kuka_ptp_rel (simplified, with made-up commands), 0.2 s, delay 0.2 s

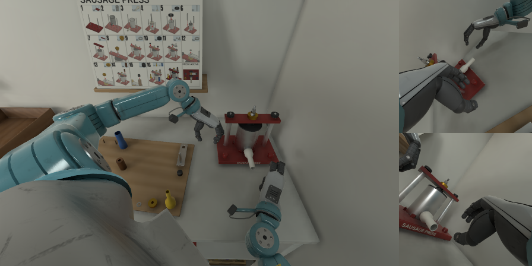R joints 26 -1 -66 84 -74 -47 98, 497 129 84, 77 34 -54, 55 6 83, 40, tips 15 19 124, 21 74 125, 4 74 125. L joints 17 68 -10 107 88 -66 -31, 434 366 117, 0 0 -100, -68 73 0, 44, tips 15 -17 124, 24 -76 125, 6 -76 125. Torso joints 350. Base. Head 47 42. Camera 110 61 553, 50 54 -67, 74 -68 0

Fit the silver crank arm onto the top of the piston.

R: PTP_REL {A1 -0.04, A2 0.00, A3 0.05, A4 0.33, A5 0.16, A6 -0.04, A7 -0.41}
R: GRIP(40.2)
L: PTP_REL {A1 -15.47, A2 -5.22, A3 15.59, A4 -0.11, A5 -0.92, A6 -1.61, A7 -5.82}
SET_torso({t1 -1.1})
